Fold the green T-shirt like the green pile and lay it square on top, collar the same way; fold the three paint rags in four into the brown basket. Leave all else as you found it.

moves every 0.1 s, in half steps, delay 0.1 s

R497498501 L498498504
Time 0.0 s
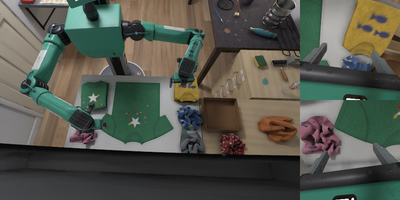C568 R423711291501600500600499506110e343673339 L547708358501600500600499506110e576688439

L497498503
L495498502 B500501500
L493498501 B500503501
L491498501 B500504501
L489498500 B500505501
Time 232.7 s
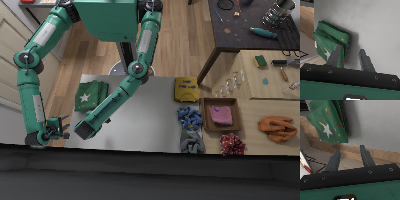C568 R377710304506580560499560420048e353645360 L422710311494582557506557418046e485656352

R497540549520490499500 L468536541522492505500
R497540549520492499503 L467534538523492507500
R499538549522490500500e513536499 L469534539523492507500
R498538547519490501500e519526495 L469532539521492506500
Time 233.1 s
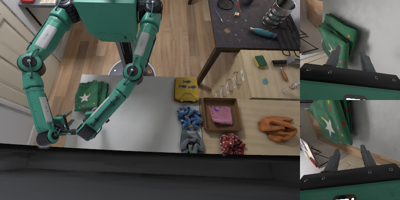C568 R376719313501570571504571430051e351650360 L414718319488571569507570429046e478664354

R500528537515492500500e525516493 L476526533517494505500
R500518526511496500500e521512496 L486516524512496503500
R498508514 L496506516
R501500507502500501504 L503500510502500501500
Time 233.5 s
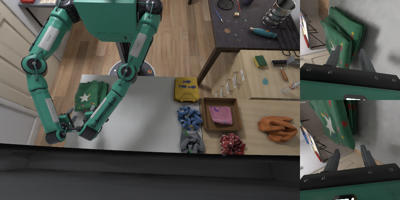C568 R375725320497562578508578438051e353653360 L409724324483562576508578438046e469670359

hold
R503498503500500500497
R501498503
hold
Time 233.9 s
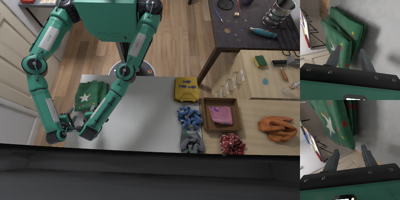C568 R376725320497562578508578438052e353653360 L409724324483562577508579439046e467670360

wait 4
R503496503
hold
R504498502
R503498503
hold
L503496508500500500503
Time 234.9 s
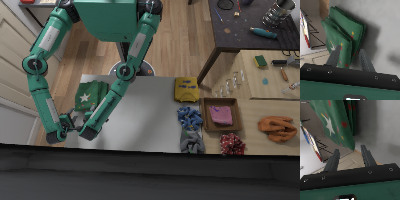C568 R376725320497562578508578438052e353653360 L409724324483562577508579439046e467670360

R502500505 L504498510
R501502509500498500503 L505500515500500500495
R501504513 L505504519
R504506517499500502495 L504504523
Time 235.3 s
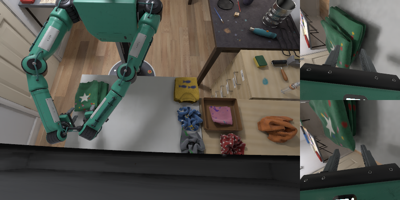C568 R376726321497562578508578438055e353653360 L409724325483562577508579439044e469671359

R502508516 L501506524
R501508518 L501506524e523502496
R501508518 L502506522e520502498
R501508518 L502506522498500499503e516508498
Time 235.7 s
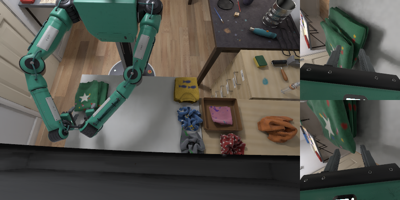C568 R376728323496562578507578438050e350653361 L408726329483562577508579439044e477673357

R503506514 L501506518
R503504510500500500503 L501502513500500500497
R501502507 L503502510
R500500504500500500497
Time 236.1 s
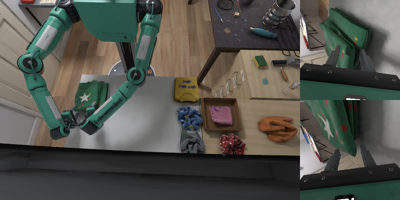C568 R376729326496562578508578438051e348653361 L408728332483562576508578438044e481674356

hold
hold
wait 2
R503498503500500500490 L502498505500500500491
hold
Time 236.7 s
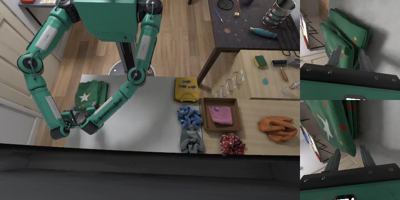C568 R376730326497562578508578438048e348653362 L408728332483562577508578438043e481674356

hold
R501496503
R501496503500500500490 L503498503499498502492
hold
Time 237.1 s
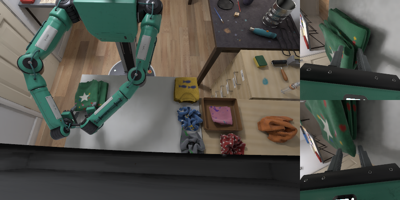C568 R376730326497562578508578438038e348653362 L408728332483562577508578438034e481674356

L504498502500500500500
R501498503498500499490 L501498503500500500490
L501496503500500500491
hold
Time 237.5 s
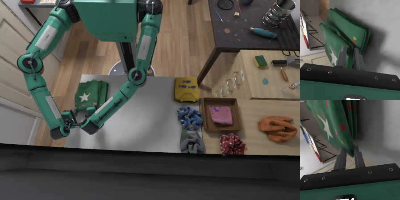C568 R376730326497562578508578438018e348653362 L408728332483562576508578438016e482675356

hold
R504498502500500500491 L503498503500500500492
hold
R501498503
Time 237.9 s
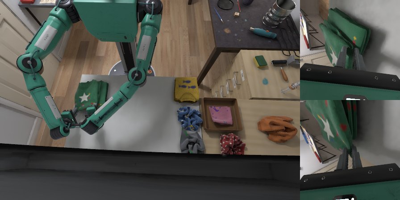C568 R376730326497562578508578438010e348652362 L408728332483562577508578438013e482675356

hold
R501498503499500502495
R501498503499500502495
hold
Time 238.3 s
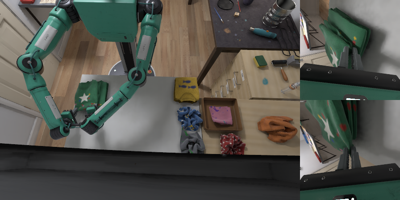C568 R376730326497562578508578438007e348652362 L408728332483562577508578439008e482675356

hold
R502498501500500500500
hold
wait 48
R502488505496498500500 L503490503496500500500
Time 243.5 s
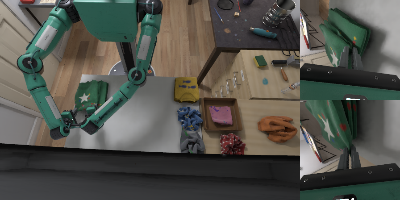C568 R376730326497562578508578438007e348653362 L408728332483562577508578439008e482675356

R501474509492496499500 L502480505492498499500
R499460513488496497500 L503468510487496499500
R499452519486496498500 L502462516486496498500
R499450523484498498500e459444520 L502456522484498498500
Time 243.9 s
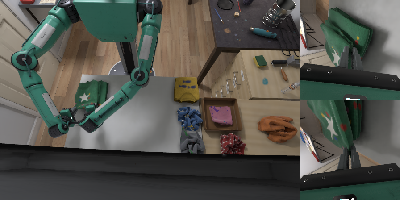C568 R376725327496566575510575434007e343647363 L408725333482566573510575434008e487673354

R498452527482500497500 L499456528482500497500e537466489
R496456531484502498500 L499454530482500497500e531460489
R495456533484502498500 L498456532484502498500
R497458533482500497500 L498458532483502499500
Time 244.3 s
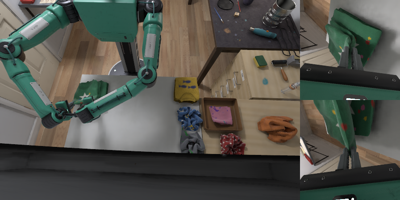C568 R375715333496575566512566425007e332634369 L408715338483576563512565425008e497665351

R499458534482500497500 L497458533483500499500
R499458534484500498500 L499458534484500498495
R498458536484502496500 L499460534484502498500
R498460536483502495500 L499460534482502497500
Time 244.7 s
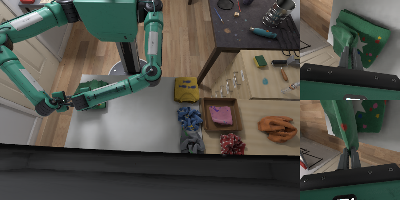C568 R374707340498583555513555417007e322625378 L407707345485583553512555417007e502658350

R496462537482502497500 L498460536482500497500
R497460538484500498500e465472542 L497462538484500498500e506458496
R497460538484500498500e467472545 L497464538486502498500
R497462538484502498500 L498462536484502498500
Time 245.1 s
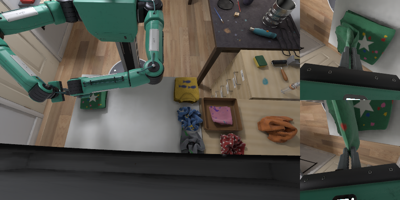C568 R373699347501590544513543411007e312619388 L406699352487590542513543411006e504650349

R497464540484502498500 L498462536484502498500
R497464538484502498500 L497462538484502498500
R497462538486502498500 L498462536484502498500
R500458537486502498500 L499460534484502498500
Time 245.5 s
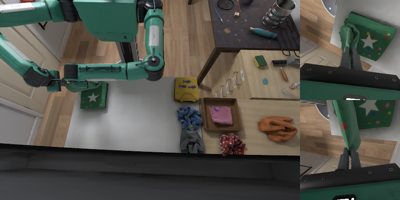C568 R372691355503595532512532406006e304615399 L405691360489594531512532406006e504641350

R501456535484502498500 L502458533484502498500
R502458533484502498500e477488545 L502458531486502498500
R502456533486502498500 L502456531486502498500
R502454531486502498500 L503456529486502498500
